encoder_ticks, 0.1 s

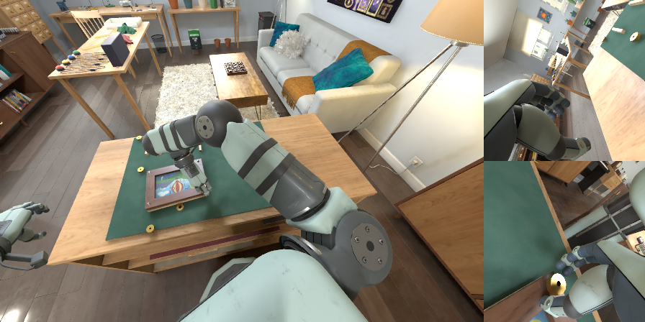R joints 113 -10 33 66 69 -77 141, 441 -85 62, 0 -1 -100, -99 -11 0, 39, tips 12 13 105, 20 65 106, 6 65 105, -8 34 55. L joints 161 51 -5 125 2 24 -66, 524 327 158, 41 10 -91, -89 27 -37, 47, tips 12 -10 104, 17 -69 105, 3 -69 105, -11 -69 102. Torso joints 674. Base. Head -34 52. Camera 118 -42 600, 51 -34 -79, -56 -83 0
3332,1930,2429,2801,2831,1171,3654,39,12,13,105,20,65,106,6,65,105,-8,34,55,3885,2630,1994,3467,2067,2321,1294,47,12,-10,104,17,-69,105,3,-69,105,-11,-69,102,674,0,0,2048,1664,2642

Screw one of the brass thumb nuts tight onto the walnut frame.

3402,1820,2329,2860,2738,1160,3498,39,12,13,105,20,65,106,5,66,105,-8,34,55,3885,2630,1994,3467,2067,2321,1294,47,12,-9,105,18,-70,105,3,-69,106,-11,-69,102,674,0,0,2048,1665,2642
